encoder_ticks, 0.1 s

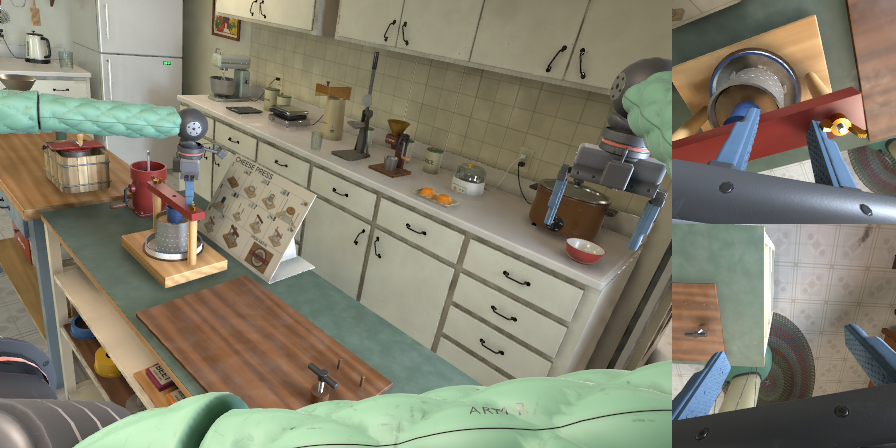R joints 140 63 -123 87 110 -103 21, 741 -573 514, 0 0 -100, 0 -100 0, 110. L joints 100 52 -100 88 96 -88 -12, 866 385 228, 0 0 -100, -74 -68 0, 46. Torso joints 705. Base. Camera -29 -499 749, 83 39 -41, 48 -87 15
3641,2760,645,3041,3303,875,2282,110,3185,2640,909,3050,3142,1051,1912,46,705,0,0,2048

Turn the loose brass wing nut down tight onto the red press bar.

3642,2761,646,3043,3302,875,2283,110,3189,2617,900,3037,3143,1059,1983,46,705,0,0,2048
